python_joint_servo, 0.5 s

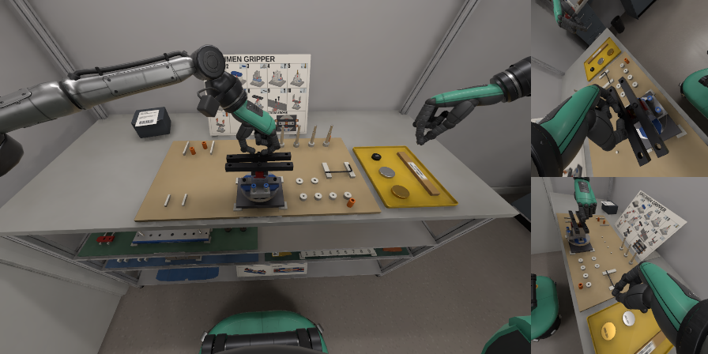R joints 126 79 -113 81 133 -79 -39, 475 -398 204, -24 25 -94, 72 70 0, 0, tips 10 46 123, 21 48 123, 6 44 68, -10 41 60, -22 41 54. L joints 102 31 -90 89 111 -65 -38, 501 -6 151, 2 8 -100, 3 100 8, 5, tips 17 -32 106, 18 -60 108, 7 -44 67, -10 -41 60, -22 -40 54. Torso joints 228. Base. Head -3 40. Camera 147 -5 457, 67 -4 -74, -5 -100 1
right.servo_j([2.196, 1.382, -1.973, 1.409, 2.319, -1.383, -0.679])
right.gripper.move(0.000)
right.move_thumb(0.010, 0.046, 0.123)
right.move_index(0.021, 0.048, 0.123)
right.move_middle(0.006, 0.044, 0.068)
right.move_ring(-0.010, 0.041, 0.060)
right.move_little(-0.022, 0.041, 0.054)
left.servo_j([1.772, 0.537, -1.563, 1.549, 1.944, -1.138, -0.662])
left.gripper.move(0.005)
left.move_thumb(0.017, -0.032, 0.106)
left.move_index(0.018, -0.060, 0.108)
left.move_middle(0.007, -0.044, 0.067)
left.move_ring(-0.010, -0.041, 0.060)
left.move_little(-0.022, -0.040, 0.054)
torso.move(0.228)
base.move(0.000, 0.000, 0.000)
head.move(-0.052, 0.696)

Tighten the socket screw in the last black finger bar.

right.servo_j([2.194, 1.381, -1.974, 1.409, 2.319, -1.380, -0.680])
right.move_thumb(0.011, 0.046, 0.123)
right.move_middle(0.006, 0.044, 0.067)
right.move_little(-0.021, 0.041, 0.054)
left.servo_j([1.967, 0.597, -1.768, 1.887, 1.347, -1.013, 0.766])
left.move_thumb(0.018, -0.032, 0.106)
left.move_middle(0.007, -0.044, 0.073)
left.move_ring(-0.010, -0.040, 0.064)
left.move_little(-0.022, -0.040, 0.057)
torso.move(0.229)
